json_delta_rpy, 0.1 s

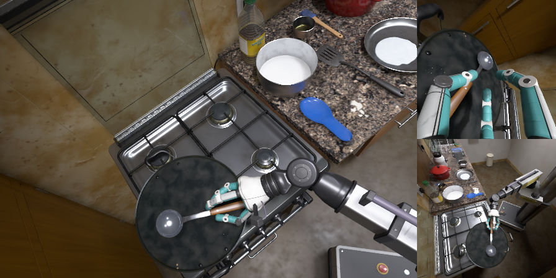R 243 720 97, -36 86 -36, 73 50 46, 38, tips 0 -27 146, 23 14 146, -23 14 146. Camera 102 592 809, 42 22 -88, 15 -97 -17

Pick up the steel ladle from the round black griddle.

{"arm": {"position": {"x": 0.1, "y": 0.1, "z": -11.0}, "rotation": {"roll": -0.3, "pitch": -0.1, "yaw": 0.0}}}
